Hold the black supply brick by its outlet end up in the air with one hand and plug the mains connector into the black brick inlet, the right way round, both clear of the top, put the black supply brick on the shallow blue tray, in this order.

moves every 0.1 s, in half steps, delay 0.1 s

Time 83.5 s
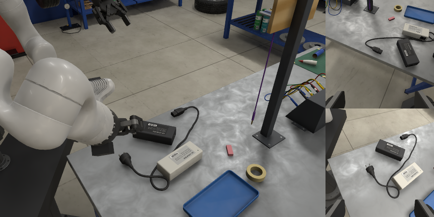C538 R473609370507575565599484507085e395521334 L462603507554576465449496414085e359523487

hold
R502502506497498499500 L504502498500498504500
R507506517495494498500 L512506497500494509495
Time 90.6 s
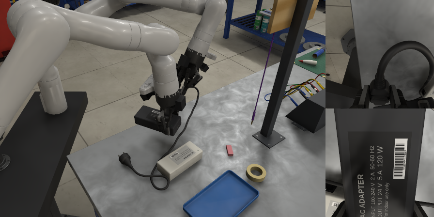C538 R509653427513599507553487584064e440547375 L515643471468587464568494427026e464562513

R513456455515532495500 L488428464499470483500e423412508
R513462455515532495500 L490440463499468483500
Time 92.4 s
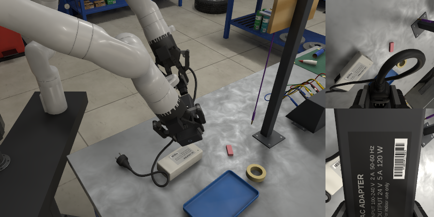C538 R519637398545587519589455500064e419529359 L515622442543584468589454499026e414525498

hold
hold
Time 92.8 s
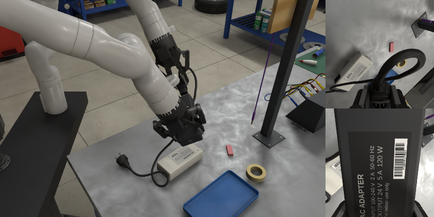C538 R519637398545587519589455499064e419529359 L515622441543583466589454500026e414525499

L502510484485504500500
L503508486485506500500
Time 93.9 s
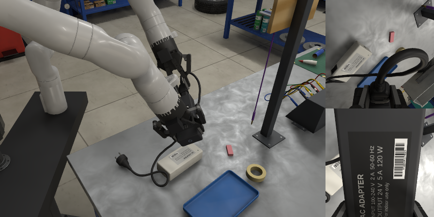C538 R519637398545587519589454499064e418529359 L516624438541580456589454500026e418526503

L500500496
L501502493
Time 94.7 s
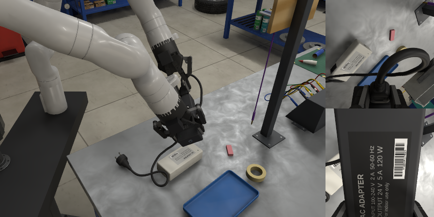C538 R519637398545587518589454499064e419529359 L516624436541580457589454500026e419527501

R490486537506492498500 L492506462496506502500
R492486541 L491508458
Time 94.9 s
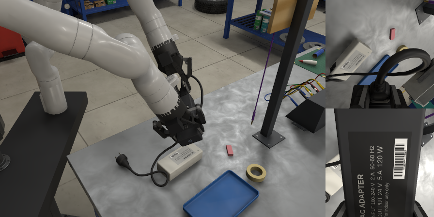C538 R519637398545587518589455499064e419529359 L516624434541580456589454500026e419527501

R490484546506490498500 L489508455
R489482550 L488508453494506502500
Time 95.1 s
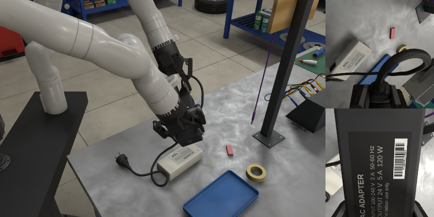C538 R519637398545588518589455499064e419529359 L516625434541580457589454500026e420527500

R486480554 L488508453
R486480554 L487508455
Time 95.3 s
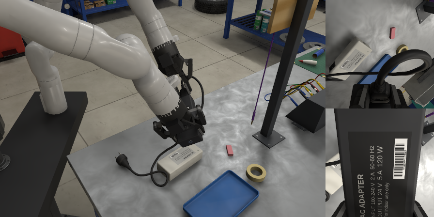C538 R519637398544588518589455499064e419529359 L516625433541580456589455500026e420527500

R491484543505490496500 L489506465496506500500
R495488528503494497500 L493502479498502501500
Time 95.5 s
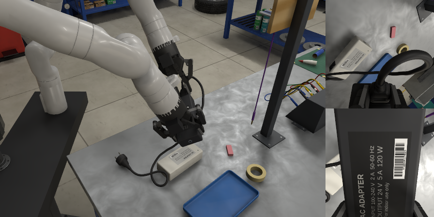C538 R519637398545587519589455499064e419529359 L516625433541580456589454500026e420527501

R496492511502498499500 L497500493500500500500
R499498494502500499500 L500498504502500499500
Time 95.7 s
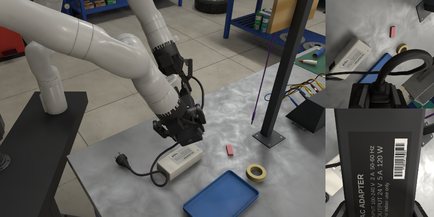C538 R519637398545587519589455499064e419529359 L516625433541580456589454500026e419527500

R500500491 L501500508
R502500488500500500500 L503500507500498500500
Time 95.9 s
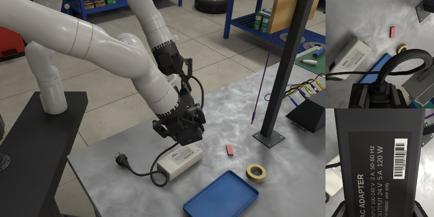C538 R519637398545587519589454499064e419529359 L516625433541580456589454500026e419527500

hold
hold
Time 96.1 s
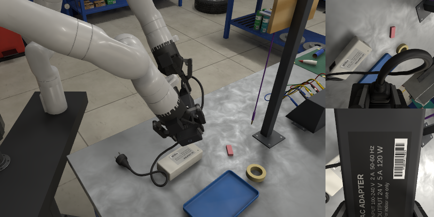C538 R519637398545587519589454499064e419529359 L516625433541580456589454500026e419527500

R500498496 L502500506502500499524
R499498498 L501500502
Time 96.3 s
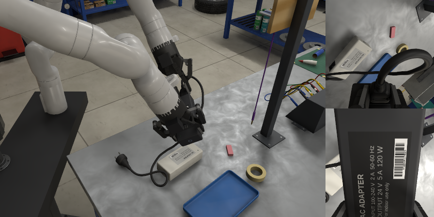C538 R519637398545587519589454499064e419529359 L516625433541580456589454500026e420527500

R500498500
hold
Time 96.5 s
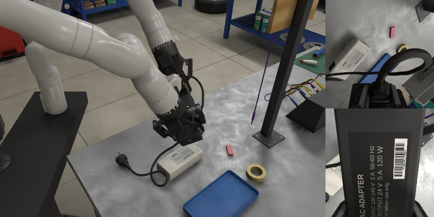C538 R519637398545587519589454499064e419529359 L516625433541580456589454500026e419527500

hold
R500496500502498499500
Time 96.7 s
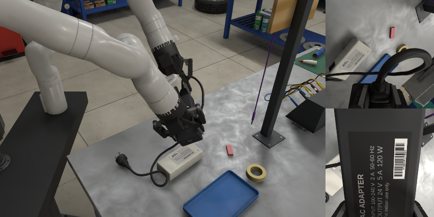C538 R519637398545587518589455499064e419529359 L516625433541580457589454500038e419527500

hold
hold
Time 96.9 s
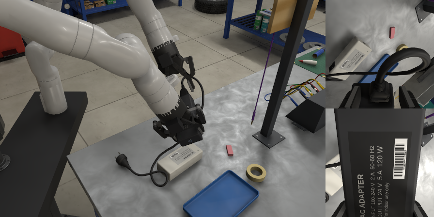C538 R519637398545587519589454500064e419529359 L516625433541580457589454500050e419527500

hold
hold
L493490505
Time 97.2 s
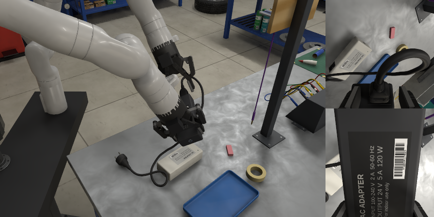C538 R519637398545587519589454500064e419529359 L516625433541580457589454500051e419527500

L488478512500500500504
R498496501504504500500 L481462526499498498500
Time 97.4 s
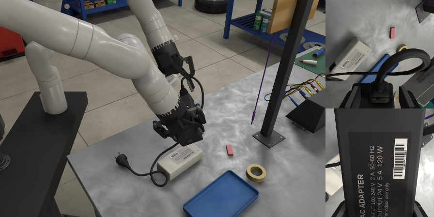C538 R519637398545587519589454500064e419529359 L515622435542580457589454500051e417526501

R498498501505508502500 L476458535501498497515
R498496501508514503500 L471452550500494491500
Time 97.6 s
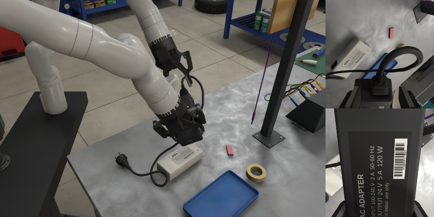C538 R519637398545587519589455497064e419529359 L513619438543580457588453501051e411524503

R500496500515524504500 L468454562501492487527
R500496500521536508500 L467456573503490481500
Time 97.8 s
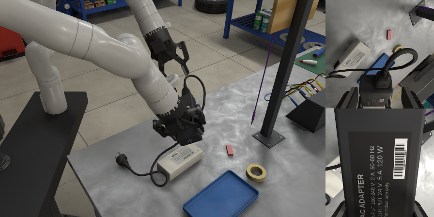C538 R519637398545587519589457486064e418529360 L509612445548577459585448503077e402522505

R499498498526546510500e492502521 L467460575502488480508
R498498501529550511500 L471468569503488481500
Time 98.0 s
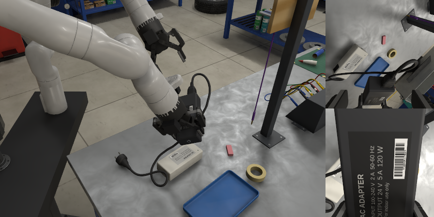C538 R519637398545587519588461472064e417529362 L506609451554574461582443505081e390520506

R498498501529552511500 L477474558502488484500
R502496499529554511500 L482478545503492486500
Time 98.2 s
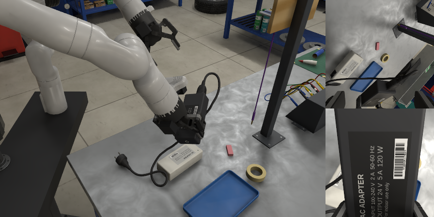C538 R519637398544587519579472446064e417530364 L502605460562570465577436510085e382520507

R501494502528552510500 L487484536502494490500
R501496502528552510500 L489488524501496493500
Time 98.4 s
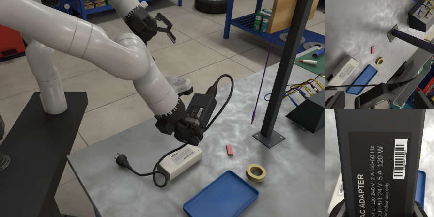C538 R519637398545587519567482428064e416530366 L501603464566567467574433511085e377520507

R498496501528552510500 L493492518500496496500
R500496500528552510500e491504526
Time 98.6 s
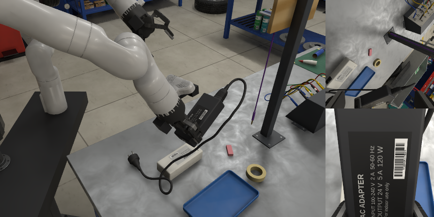C538 R519637398545587519555490417064e415530368 L500602466568566468572432511085e374520507

R500498500528552510500e488508538 L498500501
R500498500531558511500e487512549
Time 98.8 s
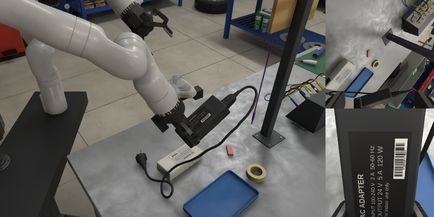C538 R519637398545587519532505405064e414531372 L500602466568566468572432512085e374520507

R499498498534564513500e486518563
R500496500537568514500e486524569
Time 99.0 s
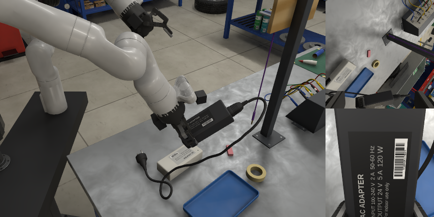C538 R519637398545587519513515402064e412533379 L500602467568566468572432512085e374520507

R500498500534568513500e488530573
R501498502533564512500e487536575
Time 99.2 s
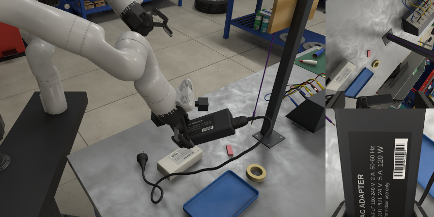C538 R519637398544588520485529405064e411536387 L500602466568566468572432512085e374520507

R500498500530556509500e491532560
R501498497526550509500e496522537
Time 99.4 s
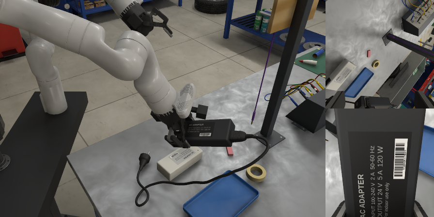C538 R519637398545587520461539416064e410540394 L500602466568566468572432512085e374520507

R501498497524548509500e499514522 L500500500
R500498500524548509500e499512518
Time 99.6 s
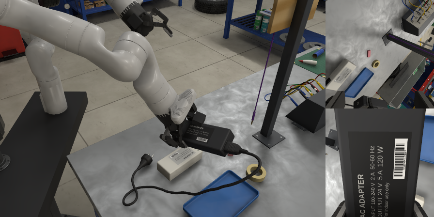C538 R519637398545587520445545430064e410542397 L500602466568566468572432512085e374520507

R504498498519542509500e505514517
R509498496512534512500e518520516
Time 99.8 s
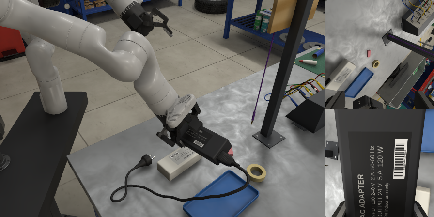C538 R519637398545587520431548446064e410543399 L500602466568566468572432512085e374520507

R518498490509530516500e533526516
R523502488507530517500e545530513
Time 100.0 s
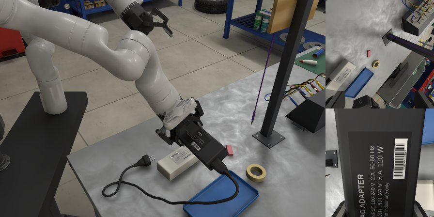C538 R521637398541589519420545460064e414546401 L500602466568566468572432512085e374520507

R530506485506530515500
R535510485506530515500
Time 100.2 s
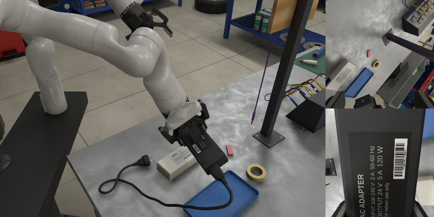C538 R523637396538591517415542469064e420549402 L500602466568566468572432512085e374520507

R537518484506530515500
R540524481506530515500
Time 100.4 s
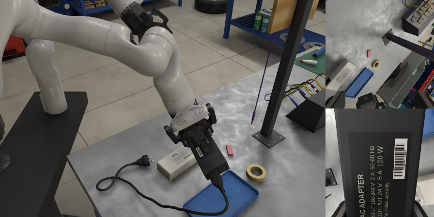C538 R527639395534593515409537480064e426554402 L500602466568566468572432512085e374520507

R541528480506530515500
R546532480504530514500
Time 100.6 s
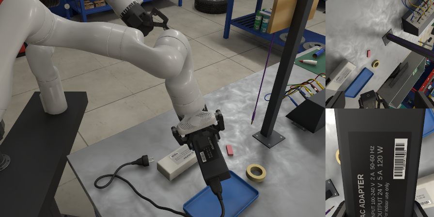C538 R533643392529595514405530496064e434559401 L500602466568566468572432512085e374520507

R546536480504532514500
R544540481504532514500
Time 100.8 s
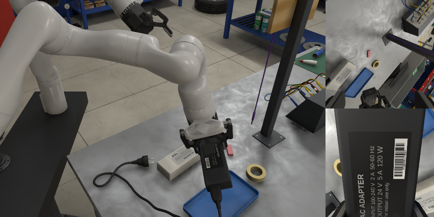C538 R538648390525596512403525508064e442565400 L500602466568566468572432512085e374520507

R543542479504532514500
R542542482502532514500
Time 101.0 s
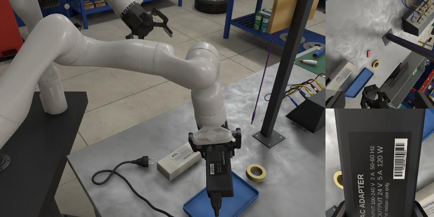C538 R542651389522597511404520518064e449571397 L500602466568566468572432512085e374520507

R539542483501532513500
R535540485501532513500
